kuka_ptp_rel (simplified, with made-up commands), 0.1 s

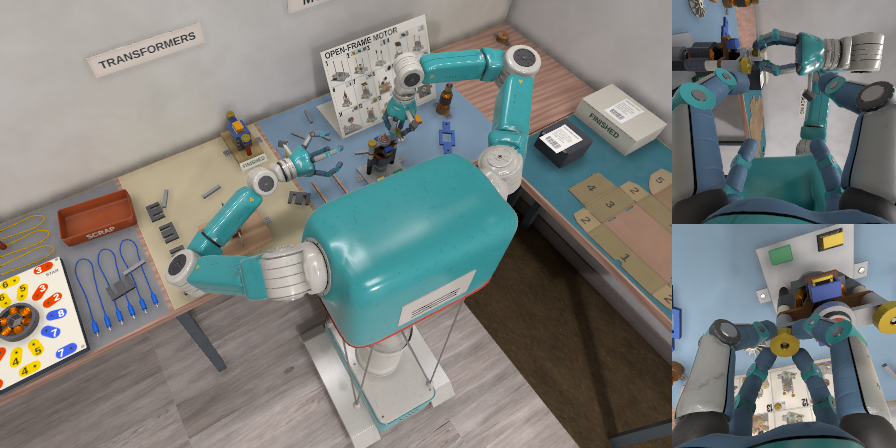R joints 87 68 -67 121 -78 91 -141, 389 -222 153, 0 1 -100, 83 55 0, 24, tips 0 -18 122, 18 0 123, 0 20 123, -19 0 123. L joints 40 46 -40 126 -77 25 8, 371 4 204, 8 -100 -1, 70 5 71, 76, tips 0 44 123, 45 0 123, 0 -45 123, -45 0 123. Torso joints 367. Base. Camera -368 390 1128, 47 -26 -84, -46 -89 1

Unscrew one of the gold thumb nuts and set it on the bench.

R: PTP_REL {A1 0.27, A2 0.32, A3 -0.55, A4 -0.01, A5 0.37, A6 -0.70, A7 12.44}
R: GRIP(27.8)
L: GRIP(76.1)
